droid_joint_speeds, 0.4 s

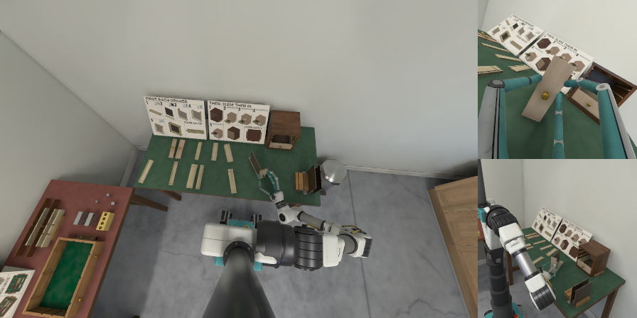R joints 8 57 -74 97 -110 -53 -119, 421 -126 104, 88 48 2, 48 -88 1, 41, tips 0 -42 198, 16 12 198, -13 12 197. Torso joints 479. Base. Camera 29 -4 1180, 40 5 -92, 12 -99 -1

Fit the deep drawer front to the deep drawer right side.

[0.00, -0.04, -0.01, -0.07, -0.04, -0.02, 0.04, 0.89, 0.000, -0.004, 0.006, -0.051, 0.021, -0.017, 0.053, 0.021, -0.017, 0.000, 0.000, 0.000, 0.000]
